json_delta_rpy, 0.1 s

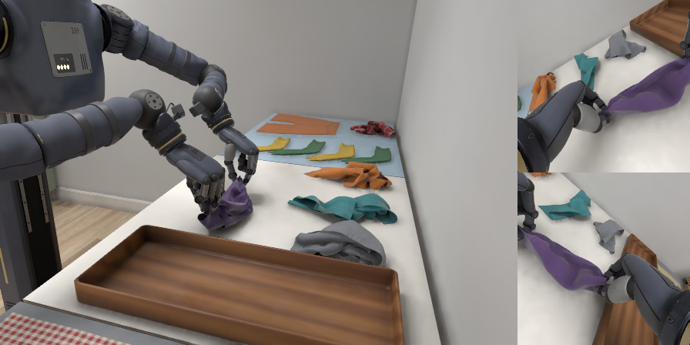R 497 -101 71, 1 5 -100, 100 7 1, 0, tips 16 41 123, 16 56 125, 7 45 63, -10 43 56, -22 42 51. L 502 88 55, 2 -21 -98, -100 0 -2, 0, tips 16 -39 123, 16 -56 124, 7 -44 66, -10 -42 59, -22 -41 54. Base. Camera 781 -744 401, -25 91 -34, 96 28 4

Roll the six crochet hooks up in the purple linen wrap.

{"right": {"position": {"x": -0.1, "y": -0.4, "z": 0.7}}, "left": {"position": {"x": 0.2, "y": -0.1, "z": 4.0}, "thumb": {"thumb_x": 0.2, "thumb_y": -1.7, "thumb_z": 0.5}}}
